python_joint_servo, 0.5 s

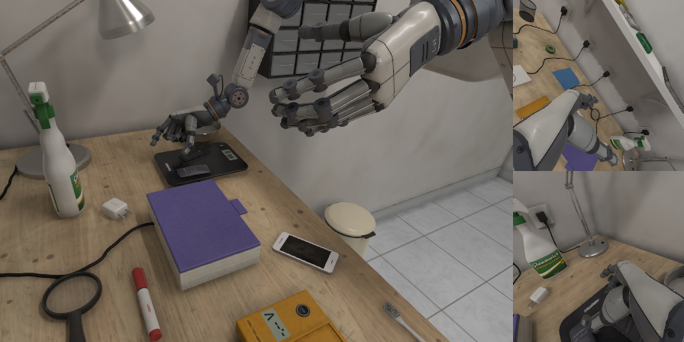R joints 49 50 -124 55 -57 -38 -123, 485 -389 965, 61 45 -65, 60 -80 0, 56, tips 17 0 123, 14 99 124, 6 44 74, -10 41 66, -22 39 59. L joints 5 14 -15 138 8 -76 112, 459 71 1285, 58 -77 -27, -65 -63 42, 96, tips 15 12 123, 21 -106 124, 4 -106 125, -13 -107 122, -28 -104 102. Torso joints 850. Camera 673 358 1365, -44 -73 -52, -87 48 7
right.servo_j([0.854, 0.867, -2.166, 0.959, -0.994, -0.655, -2.140])
right.gripper.move(0.056)
right.move_thumb(0.017, 0.000, 0.123)
right.move_index(0.014, 0.099, 0.124)
right.move_middle(0.006, 0.044, 0.074)
right.move_ring(-0.010, 0.041, 0.066)
right.move_little(-0.022, 0.039, 0.059)
left.servo_j([0.093, 0.243, -0.261, 2.401, 0.144, -1.327, 1.951])
left.gripper.move(0.096)
left.move_thumb(0.015, 0.012, 0.123)
left.move_index(0.021, -0.106, 0.124)
left.move_middle(0.004, -0.106, 0.125)
left.move_ring(-0.013, -0.107, 0.122)
left.move_little(-0.028, -0.104, 0.102)
torso.move(0.850)

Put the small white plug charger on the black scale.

right.gripper.move(0.072)
right.move_thumb(0.016, -0.012, 0.123)
right.move_index(0.015, 0.106, 0.124)
right.move_little(-0.021, 0.039, 0.059)
